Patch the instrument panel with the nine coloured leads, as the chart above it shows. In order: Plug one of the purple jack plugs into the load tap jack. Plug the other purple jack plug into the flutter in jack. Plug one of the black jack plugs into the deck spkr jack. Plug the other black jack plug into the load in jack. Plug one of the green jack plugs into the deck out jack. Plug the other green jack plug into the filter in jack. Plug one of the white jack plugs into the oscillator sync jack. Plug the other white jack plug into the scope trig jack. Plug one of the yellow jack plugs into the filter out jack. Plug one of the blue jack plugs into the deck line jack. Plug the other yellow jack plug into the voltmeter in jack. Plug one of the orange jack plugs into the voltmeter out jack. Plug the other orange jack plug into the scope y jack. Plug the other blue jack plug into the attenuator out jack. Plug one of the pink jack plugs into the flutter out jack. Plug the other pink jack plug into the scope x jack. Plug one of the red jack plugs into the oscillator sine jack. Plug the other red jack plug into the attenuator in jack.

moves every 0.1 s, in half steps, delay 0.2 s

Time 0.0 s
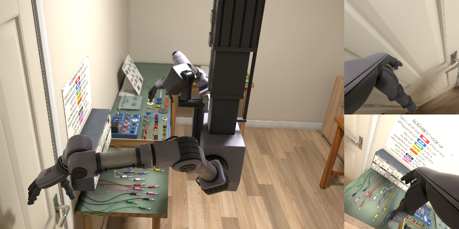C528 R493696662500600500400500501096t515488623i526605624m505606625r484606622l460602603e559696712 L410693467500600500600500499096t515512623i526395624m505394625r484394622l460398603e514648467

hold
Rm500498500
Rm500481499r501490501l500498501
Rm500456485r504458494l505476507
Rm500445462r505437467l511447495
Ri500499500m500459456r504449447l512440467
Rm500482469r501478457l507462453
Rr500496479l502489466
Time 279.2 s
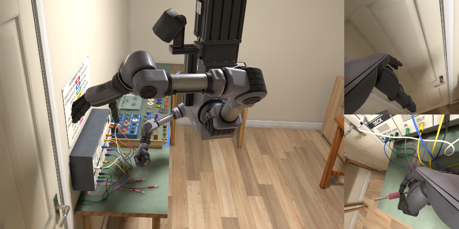C528 R473792647542537417425566491000t513537608i521551610m505545563r488543556l472540551e540716710 L448623476483598514598516508096t515512623i526395624m505394625r484394622l460398603e558595480

R494496544484554446500
R493498542484552446500
R492498539486546452500
R494500534486540458500
R494500527489530468500
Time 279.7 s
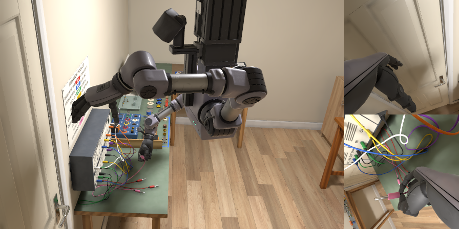C528 R470790658508511401466594508000t513537608i521551610m505545563r488543556l472540551e536707718 L448623476483598514598516508096t515512623i526395624m505394625r484394622l460398603e558595480

R496500518492520477500
R496500508496510489500
hold
R500500500
hold
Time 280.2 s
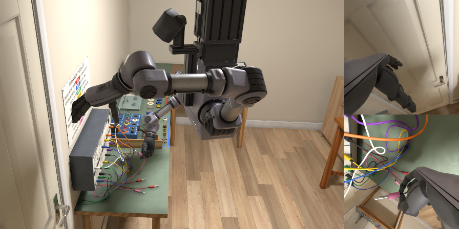C528 R468790663489504401489599506000t513537608i521551610m505545563r488543556l472540551e535704719 L448623476483598514598516508096t515512623i526395624m505394625r484394622l460398603e558595480

B500498500
B498491500
B494477500
B491462500
B488450501
B487446501
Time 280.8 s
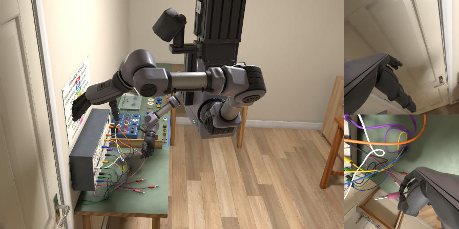C528 R468790668489504401489599505000t513537608i521551610m505545563r488543556l472540551e535704728 L448623482483598514598516508096t515512623i526395624m505394625r484394622l460398603e558595489

B487448501
B489456500
B493469500
B497486500
hold
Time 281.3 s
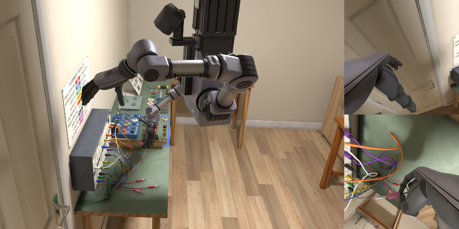C528 R468790697489505401489599506000t513537608i521551610m505545563r488543556l472540551e535704754 L448623509483598514598516509096t515512623i526395624m505394625r484394622l460398603e558595514

hold
hold
hold
hold
R496502506497506492500
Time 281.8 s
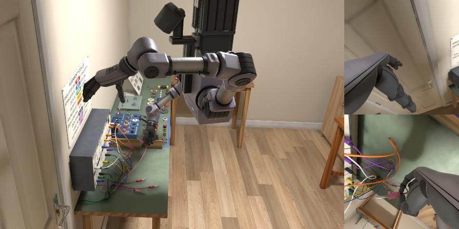C528 R468790698489504401488599506000t513537608i521551610m505545563r488543556l472540551e535704754 L448623510483598514598516509096t515512623i526395624m505394625r484394622l460398603e558595515

R490504514495514485500
R484504522492524475500
R480506528489530468500
R473508534486536458500
R467510540483542449500
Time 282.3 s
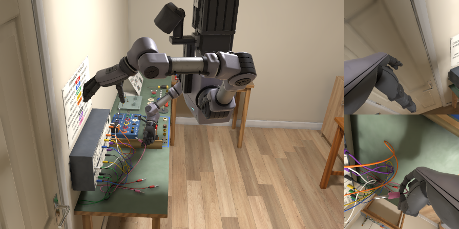C528 R465790701477502403502600502000t513537608i521551610m505545563r488543556l472540551e533704754 L448623511483598514598516509096t515512623i526395624m505394625r484394622l460398603e558595515

R464510543481544447500t503507497i499492495
R459510543481544449500t503508496
R442512529489528466500t503510496i499490494
R421514516494514483500t504511495i499489493
R409510492t504512494i499489492
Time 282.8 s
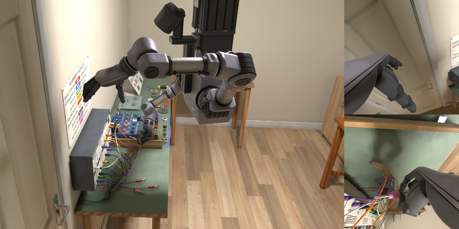C528 R454793712445506417541588479000t513537608i521551610m505545563r488543556l472540551e527709752 L448623511483598514598516509096t515512623i526395624m505394625r484394622l460398603e558595515

R415506478t504512494i499488492
R430504473
R447502473
R474500483t504509496i500491494
R492500494t503506497i499494496
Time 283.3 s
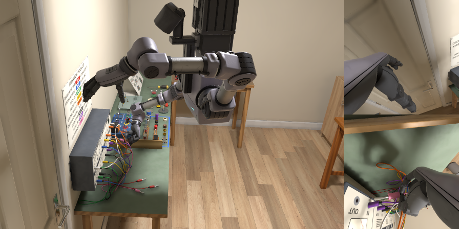C528 R433795708442507419544586476000t513538608i521551610m505545563r488543556l472540551e515721741 L448623511483598514598516509096t515512623i526395624m505394625r484394622l460398603e558595515

hold
hold
hold
hold
hold
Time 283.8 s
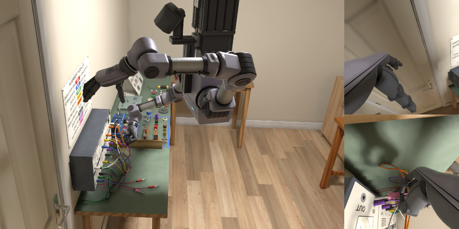C528 R431795707442507419544586476000t513537608i521551610m505545563r488543556l472540551e515721740 L448623511483598514598516509096t515512623i526395624m505394625r484394622l460398603e558595515

R499500498
hold
hold
hold
hold
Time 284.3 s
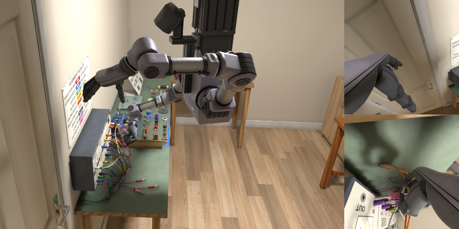C528 R431795707442507419544587476000t513537608i521551610m505545563r488543556l472540551e515721740 L448623511483598514598516509096t515512623i526395624m505394625r484394622l460398603e558595515

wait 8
R489500499496510493500
R480500498492518488500
R478500497493514492500
R482500497
R485500501
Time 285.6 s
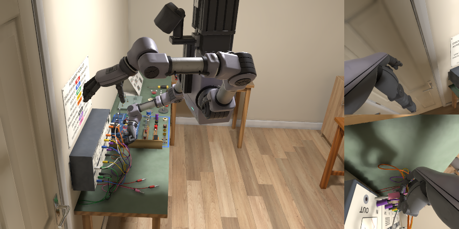C528 R428795707436507423546583470000t513537608i521551610m505545563r488543556l472540551e514722739 L448623511483598514598516509096t515512623i526395624m505394625r484394622l460398603e558595515

R488500502
R490500501
R490500501
R497500511500498500500
R503498522501496502500
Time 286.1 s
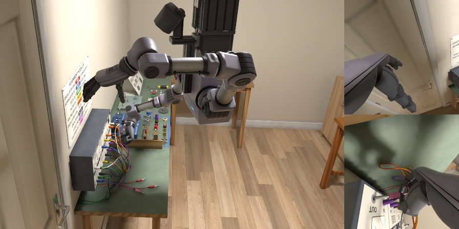C528 R424795707436507424546583469000t513537608i521551610m505545563r488543556l472540551e511723737 L448623511483598514598516509096t515512623i526395624m505394625r484394622l460398603e558595515

R502496531503492503500
R495494531504490505500
R490494527504492505500t503507497i499492495
R487494523506494506500t504508496i499491494
R488494515t504509496i499489493
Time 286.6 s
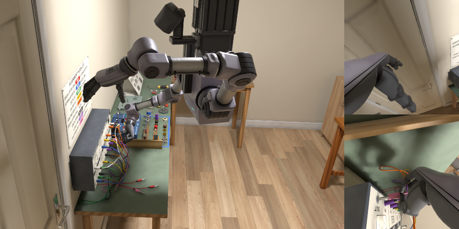C528 R425795713440507420546584473000t513538608i521552610m505545563r488543556l472540551e507722738 L448623511483598514598516508096t515512623i526395624m505394625r484394622l460398603e558595515

Rt504510496i499488492
Rt504511496i499487491
Rt504511495i499486490
R492498501
R487496500
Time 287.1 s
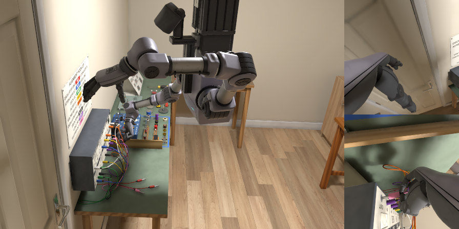C528 R424795715442508419545586476000t513539607i521553611m505545563r488543556l472540551e506721738 L448623511483598514598516509096t515512623i526395624m505394625r484394622l460398603e558595515

R479492499501500502500
R470488497499500504500
R465488497499498504500
R463486497502500506500
R459482497502500506500
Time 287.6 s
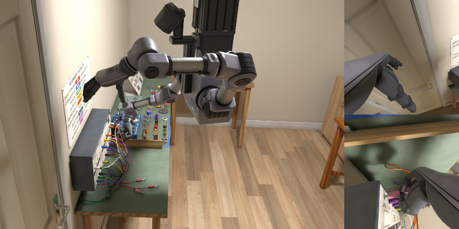C528 R422794715442507419545586476000t513540606i521553611m505545563r488543556l472540551e503722737 L448623511483598514598516508096t515512623i526395624m505394625r484394622l460398603e558595515

R458482495
R458482495500500506500
R460482494
R465484495
R476492497499500504500
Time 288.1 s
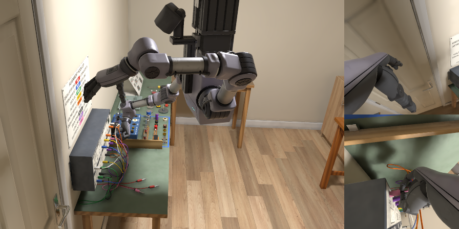C528 R419793715442507419544587476000t514543605i522556611m505545563r488543556l472540551e501722735 L449623511484598514598515508096t515512623i526395624m505394625r484394622l460398603e558595515

R487498500500500500500
R499502503
R505504503500500500500
R504504501
R504502501
